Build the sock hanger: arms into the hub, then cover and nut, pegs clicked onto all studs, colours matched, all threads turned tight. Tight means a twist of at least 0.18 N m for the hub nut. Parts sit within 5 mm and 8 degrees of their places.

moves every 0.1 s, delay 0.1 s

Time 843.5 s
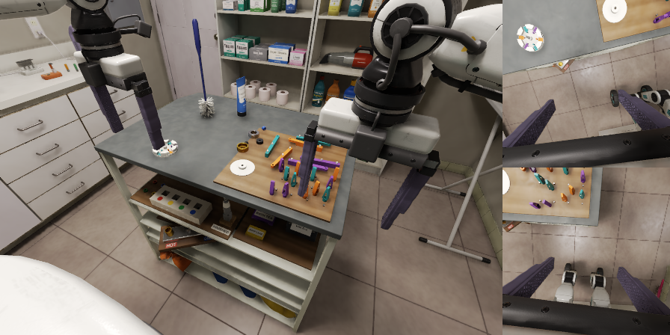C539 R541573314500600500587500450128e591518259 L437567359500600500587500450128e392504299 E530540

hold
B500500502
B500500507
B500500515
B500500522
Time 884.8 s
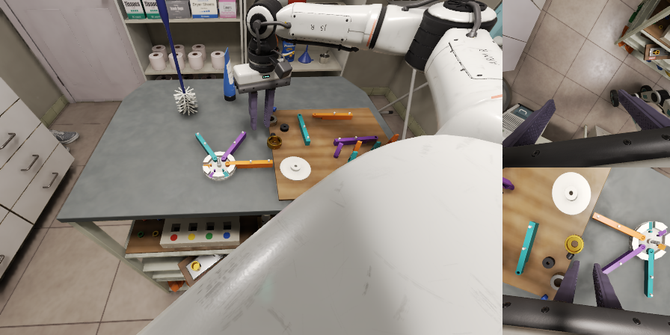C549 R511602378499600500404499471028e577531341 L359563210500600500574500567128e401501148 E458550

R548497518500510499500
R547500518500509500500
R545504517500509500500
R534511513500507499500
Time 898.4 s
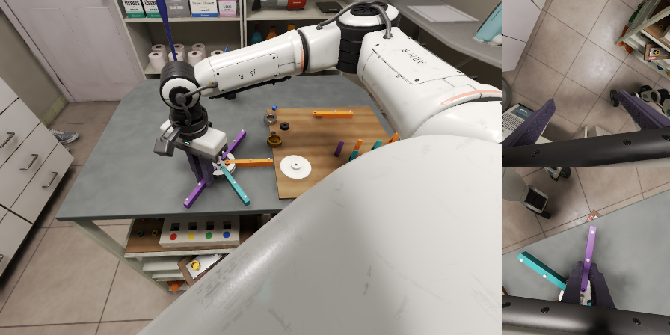C549 R473614336500600500411500545025e546533346 L359562210500600500574500567128e402501148 E458550

hold
R500498500
R500490500
R501480501500499500503
R508471505500496500500
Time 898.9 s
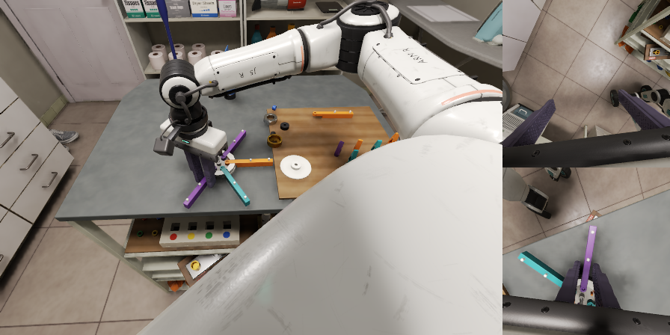C549 R473612335500600500411500545025e547532346 L359562210500600500574500567128e402501148 E458550

R517469511500491500500
R530480519500484500500
R540493525500479500500
R543499528500477500500
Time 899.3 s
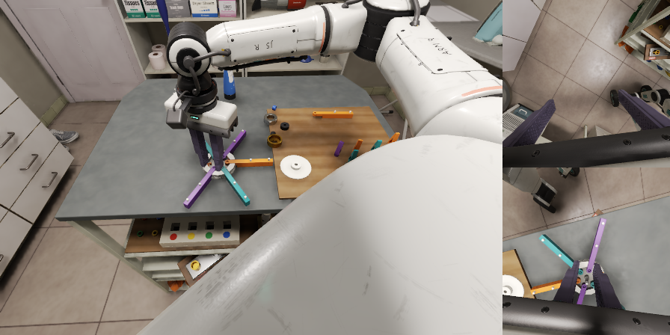C549 R481601340500600501405499532028e556528346 L359562210500600500574500567128e402501149 E458550

R544500528500476499500
R544500528500476499500
R543499528500476499500e535499488
R543499528500476500500
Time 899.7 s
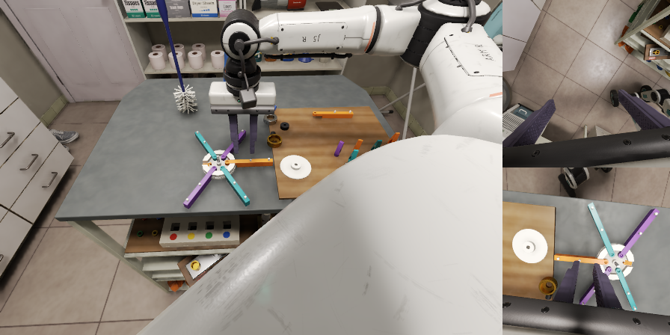C549 R500601353500600500400500497028e575530342 L359562210500600500574500567128e402501148 E458550

R544499528500475500500
R544499529500475499500
R543499528501476499500
R544500528501476500500
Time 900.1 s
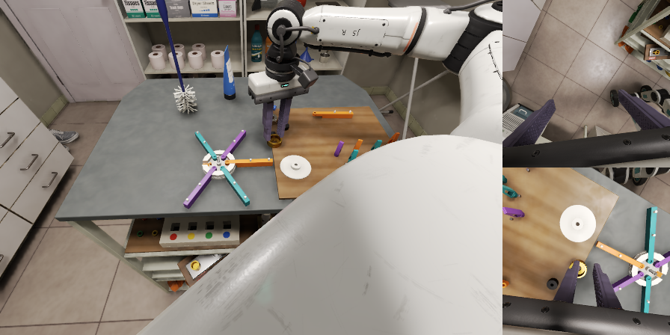C549 R520600365500600500408499460028e589530336 L359562210500600500574500567128e402501148 E458550

R544500529500476500500
R544499529500476499500
R543499528501475499500
R543499528501475500500
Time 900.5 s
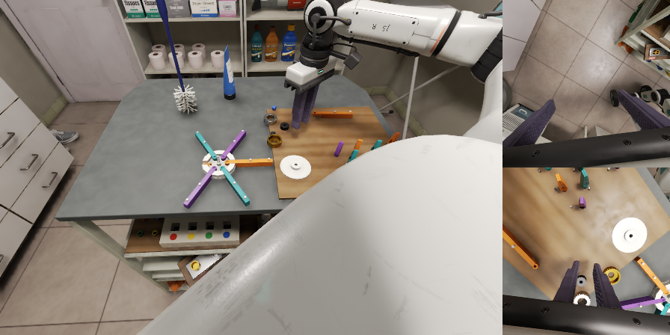C549 R539600378500600500428499430028e597532330 L359562210500600500574500567128e402501148 E458550

R544499528500476500500
R544499528500476499500
R543500528501476499500
R541503527501476499500
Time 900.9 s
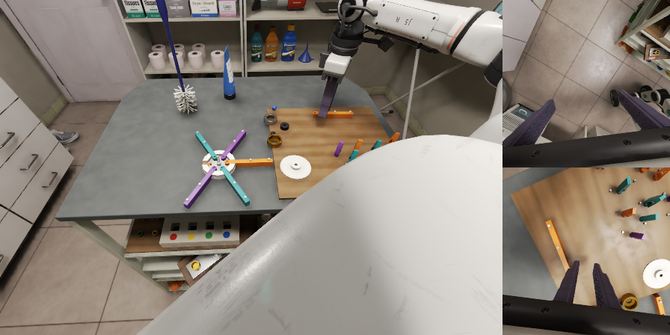C549 R559599390499600499458499409028e600532328 L359562210500600500574500567128e402501148 E458550

R537507524501479500500
R523516516501486500500
R510524508501493499500
R502524503
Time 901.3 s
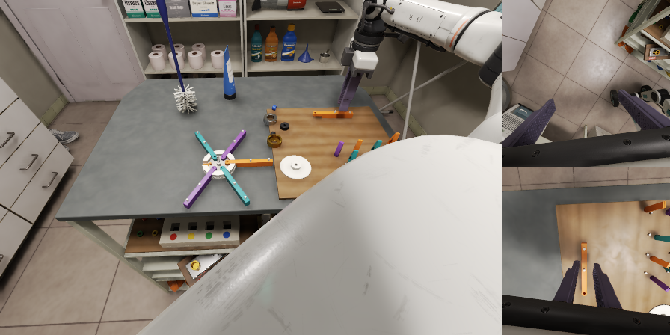C549 R574603400499600500487500401028e599533329 L359562210500600500574500567128e402501148 E458550

R500520500
R500512499
R500504500
hold
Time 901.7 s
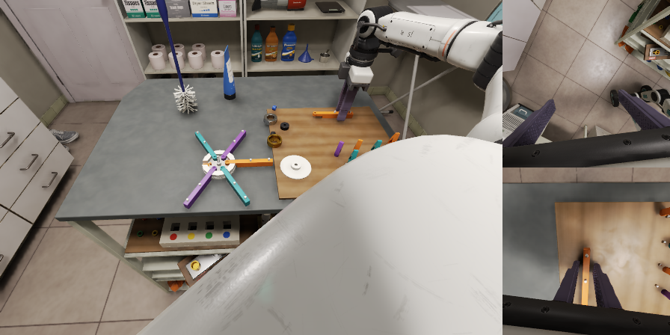C549 R575612400500600500489500401028e598534330 L359562210500600500574500567128e402501148 E458550

hold
R499499500500494500500
R500500500500489500472
R500500500500492500500
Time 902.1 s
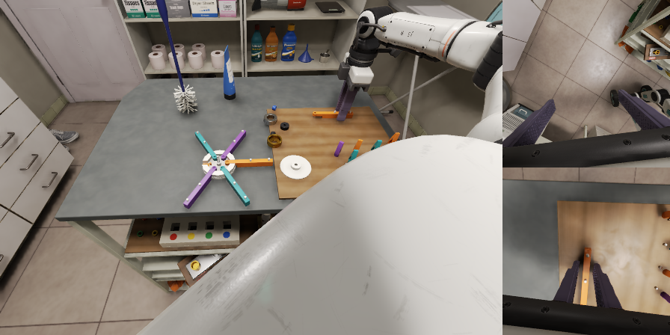C549 R575612401500600500495500400028e598534330 L359562210500600500574500567128e402501148 E458550

hold
hold
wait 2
R500499500
R500491500
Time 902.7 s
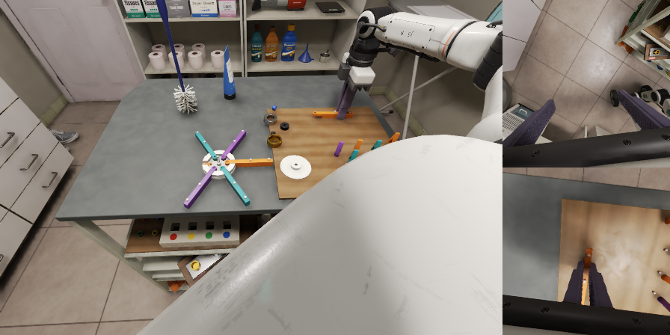C549 R575612401500600500499500400011e598534330 L359562210500600500574500567128e402501148 E458550

R500482500
R500472499
R500464500
R500461500
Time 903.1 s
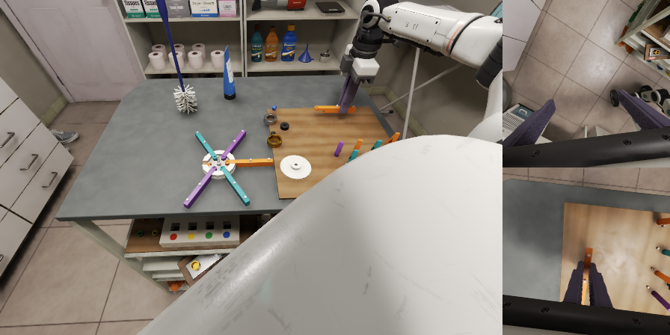C549 R575604401500600501499501400011e599533329 L359562210500600500574500567128e402501148 E458550

R500463500
R500469500
R500478500
R500489500
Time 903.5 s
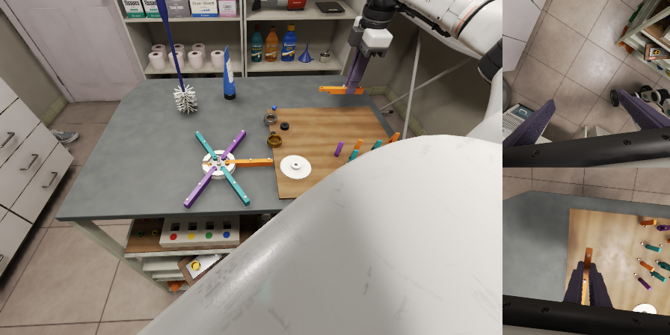C549 R575588401500600500499500400011e598531330 L359562210500600500574500567128e402501149 E458550

R500497500
hold
hold
B496500495
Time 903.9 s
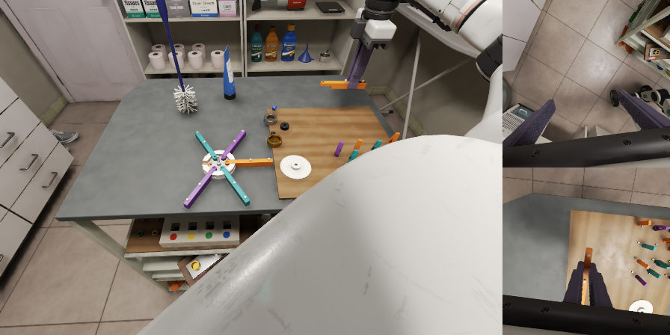C549 R575585401500600500499500400011e598531330 L359562210500600500574500567128e402501148 E458550

B487500481
R502500499 B476501465
R504500498 L502498500 B469501457
B472501461
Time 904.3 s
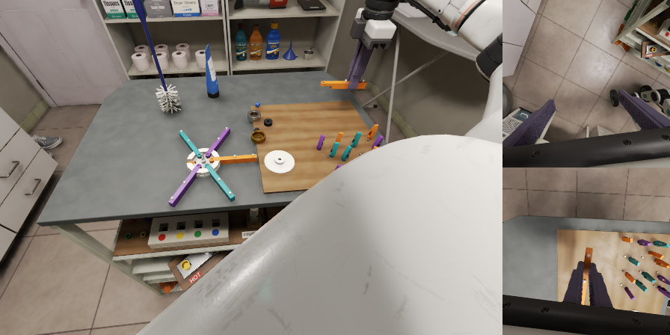C550 R575585400500600500499500400011e594530333 L359562210500600500574500567128e402501148 E458550

B483500476
L498502500
R495500502
L499501500
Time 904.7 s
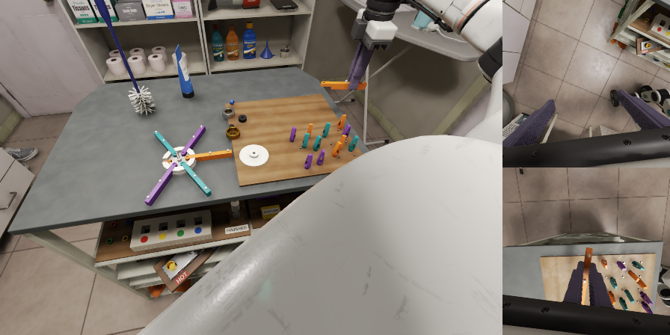C549 R575585400500600500499500400011e598531329 L359562210500600500574500567128e402500149 E458550

R501500500
hold
hold
hold
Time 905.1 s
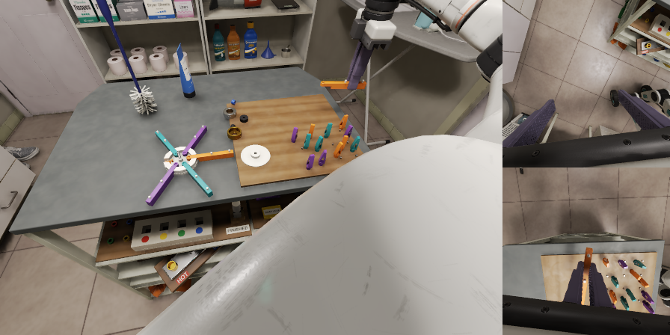C549 R575585401500600500499500400011e598531330 L359562210500600500574500567128e402501148 E458550

hold
R490501496500506500500
R479502492500512500500
R466504488500519500500
R456505485500525501500
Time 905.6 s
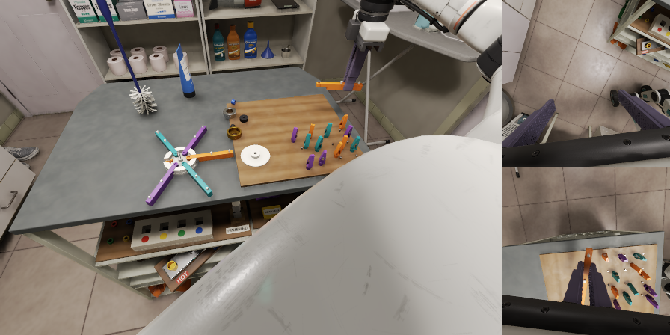C549 R570586399501600500490500400011e598531330 L359562210500600500574500567128e402501148 E458550

R451505483500528501500
R451505482499529500500
R451505482499529500500
R450505482500528501500
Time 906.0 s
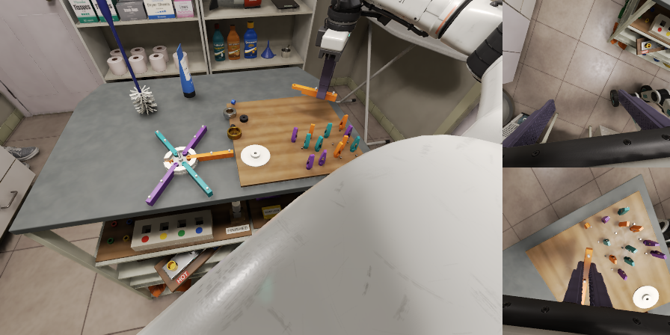C549 R550588392501600500451501413011e594531332 L359562210500600500574500567128e402501148 E458550

R451505482500528501500
R451505482500529501500
R451506483500529500500e476497512 Le500500500
R451506483500529500500
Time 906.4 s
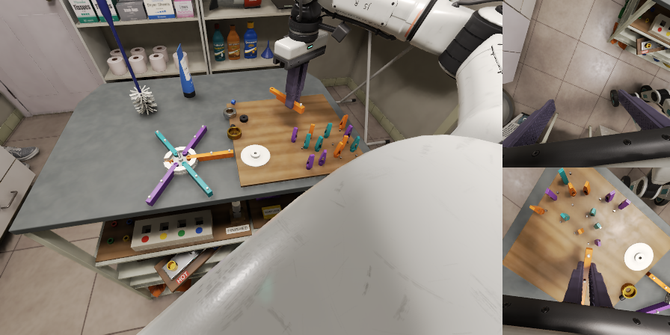C549 R528590384500600500419500441011e586532337 L359562210500600500574500567128e402501148 E458550

R451505483500529501500
R451506482500529501500
R451505482500529500500
R451505482500529500500
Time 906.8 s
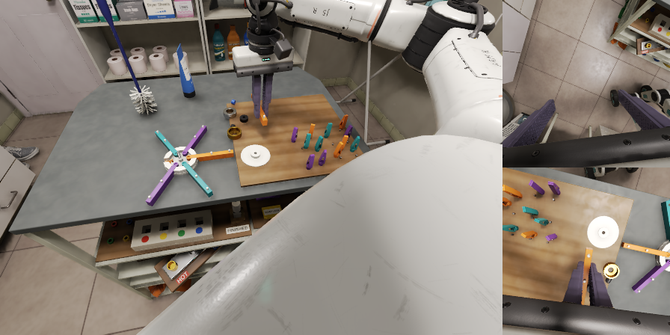C549 R506593376500600500402500481011e573531343 L359562210500600500574500567128e402501148 E458550

R451505482500529501500
R451505483500529501500
R451505483500529501500
R451506482500529500500
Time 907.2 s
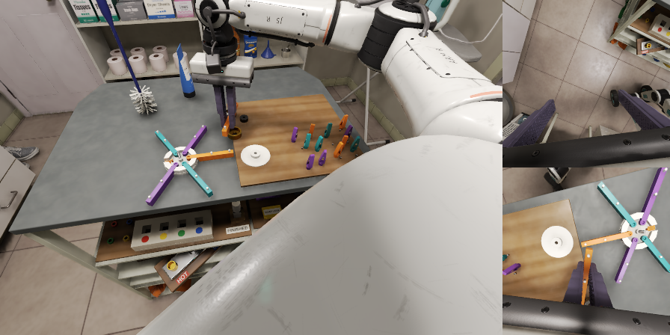C549 R484595368500600500403501525011e555532346 L359562210500600500574500567128e402501148 E458550

R451506482500528500500e455499498
R451505483501528500500
R451504483501529501500
R451505482500529501500
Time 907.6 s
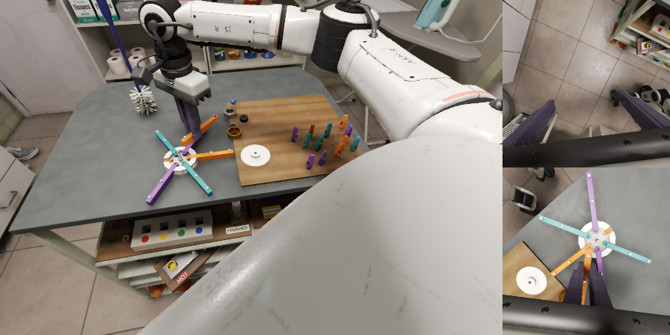C549 R462598360501600500423501564011e535532345 L359562210500600500574500567128e402500148 E458550

R451506483500529501500
R451506483501528500500
R454508483501527500500
R459512485501524501500
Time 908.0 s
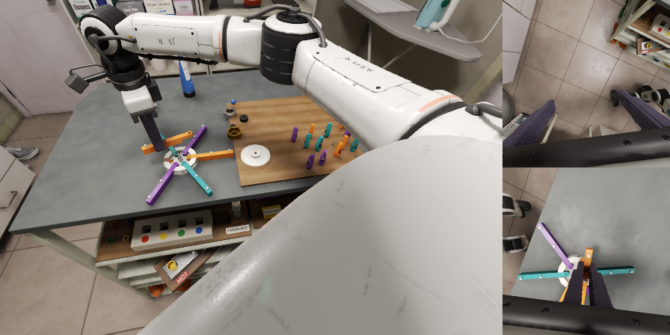C549 R440600352501600499458501591011e513534337 L359562210500600500574500567128e402500148 E458550

R474517491501515501500
R488519497500506501500
R497512500500502501500
hold
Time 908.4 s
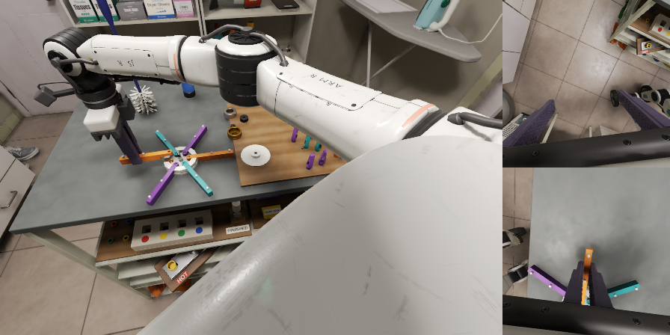C549 R428607348500600500481500598011e501537328 L359562210500600500574500567128e402500149 E458550

hold
R500500500
hold
R500501500
R500505501
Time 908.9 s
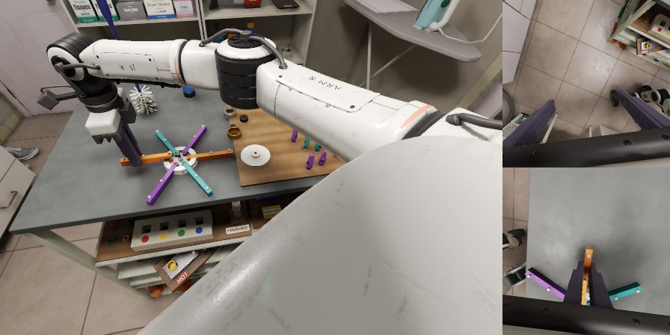C549 R428608348500600500481500598011e501537329 L359562210500600500574500567128e402500148 E458550

R500509501
R499510501
R499509501500501500500
R500508500
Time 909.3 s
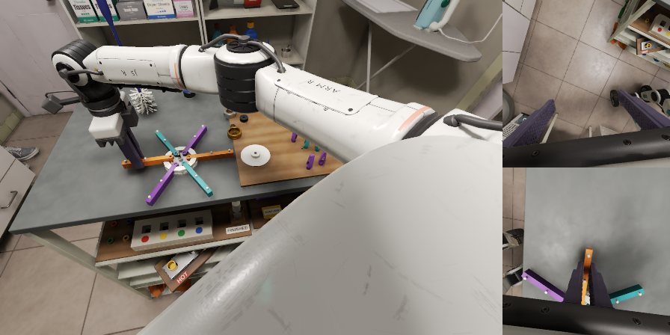C549 R428611348500600500481500598011e500539328 L359562210500600500574500567128e402501148 E458550

R500507500
R500504500
hold
hold
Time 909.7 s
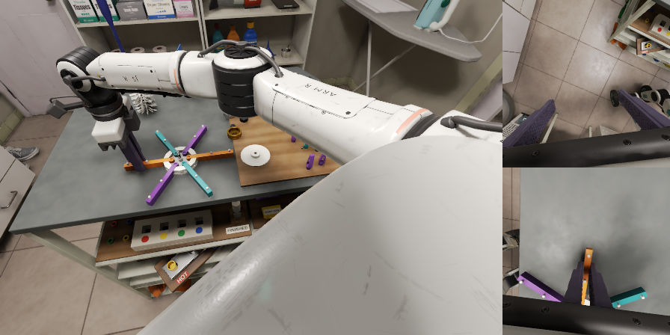C549 R428614349500600500482500598011e500540327 L359562210500600500574500567128e402501149 E458550

R500502500500500500514
hold
hold
hold
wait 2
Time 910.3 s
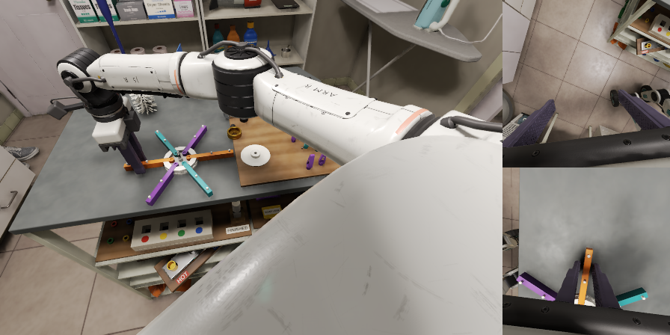C549 R428614348500600500482500598025e500540327 L359562210500600500574500567128e402501148 E458550

R500494500
R500485500
R510479501500498500518
R527480503500496500500
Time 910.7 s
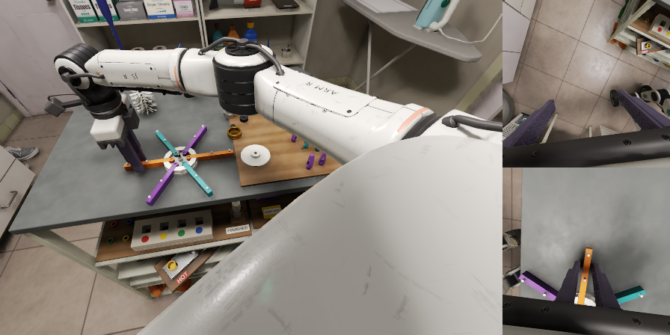C549 R428611349500600500482500598025e500539328 L359562210500600500574500567128e402501148 E458550

R541486506500494500500
R549494506499493499500
R551499506499492499500
R552500506499492500500
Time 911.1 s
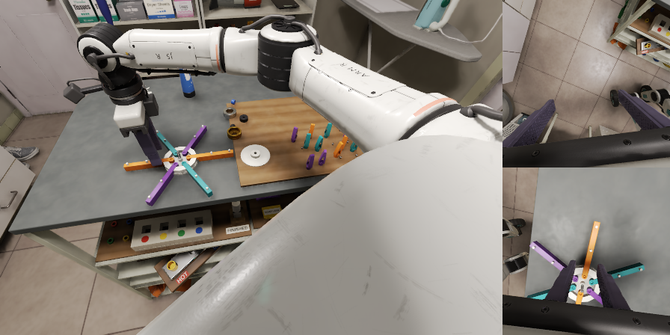C549 R444605350500600501474499597043e518536339 L359562210500600500574500567128e402501148 E458550

R552500506499492500500
R552501506499492499500
R552501506499492499500
R552501506500493499500
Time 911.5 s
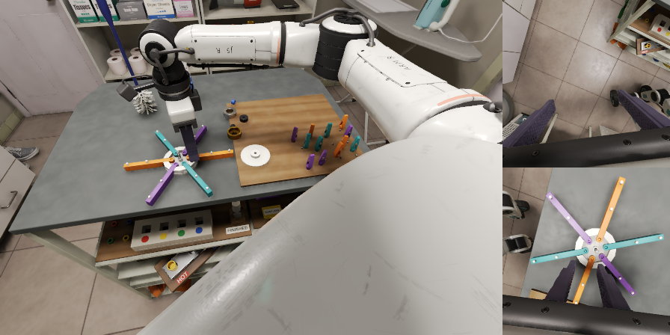C549 R466605353499600500462499593043e542536346 L359562210500600500574500567128e402501148 E458550

R552500506500493499500
R551500506499492499500
R549501506499492499500
R547505506500493499500
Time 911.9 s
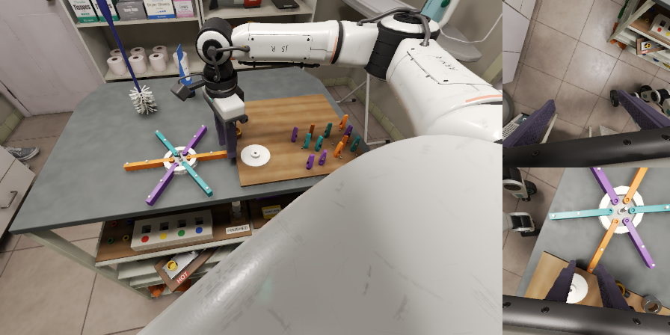C549 R489605356500600500452500588043e564536345 L359562210500600500574500567128e402501148 E458550

R537511504500495500500
R520517502e517500494
R507515501500499499500
R501507501
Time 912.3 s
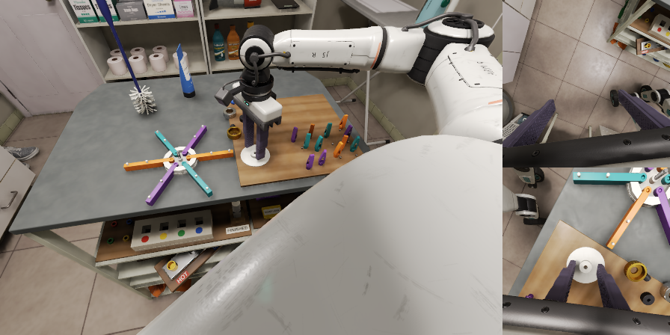C549 R505609357499600500445499584043e578536341 L359562210500600500574500567128e401501148 E458550

hold
R500500500
hold
R500500500500500500460
R500500500500500500460
R500500500500500500460
hold
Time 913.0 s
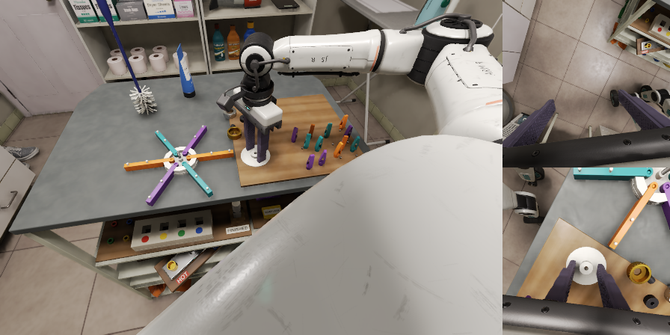C549 R505611358500600500445500583043e578536341 L359562210500600500574500567128e402501148 E458550

R500500500500500500461
hold
R499495500
R496486499
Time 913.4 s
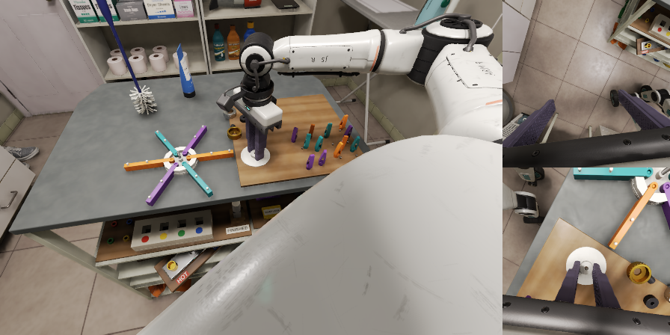C549 R505611358500600500445500583026e578536341 L359562210500600500574500567128e402501148 E458550

R485480497
R469481495
R456486493
R450491492
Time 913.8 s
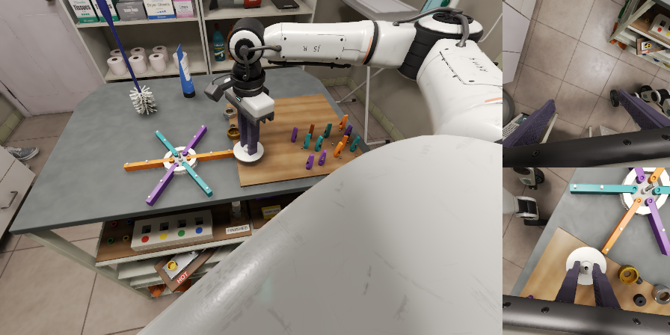C549 R498604357500600500445500583026e572535343 L359562210500600500574500567128e401501149 E458550

R449493491
R449494491
R449494492e451495500
R449494492
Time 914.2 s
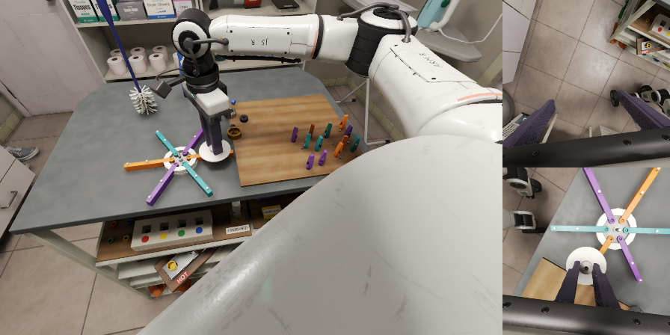C549 R476601353501600500445500583026e550535346 L359562210500600500574500567128e402501148 E458550

R449493492500500501500
R450493492
R458497493
R472504495
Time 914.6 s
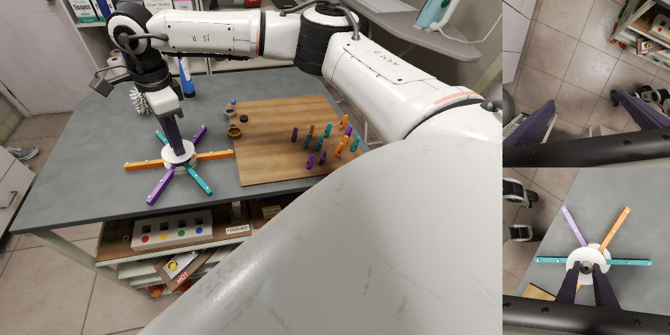C549 R453598349501600499445501583026e528533343 L359562210500600500574500567128e402500148 E458550

R486507498
hold
hold
hold
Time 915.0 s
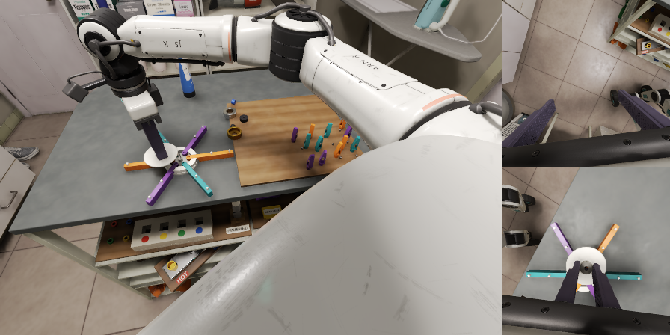C549 R445599348500600500445500583026e520533340 L359562210500600500574500567128e402500148 E458550

R500500500
R503500502
R509501506
R515501510
